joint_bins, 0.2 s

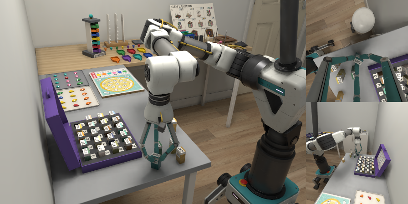R joints 133 24 -96 104 110 -88 133, 635 1 46, 0 0 -100, 59 -80 0, 18, tips 0 -14 198, 15 8 199, -13 7 199. Torso joints 108. Base. Camera 947 534 594, -42 -76 -49, -88 47 3

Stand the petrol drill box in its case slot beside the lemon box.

128 128 128 128 128 128 128 5 128 128 128 128 128 128 128 128 128 128 128 128 128
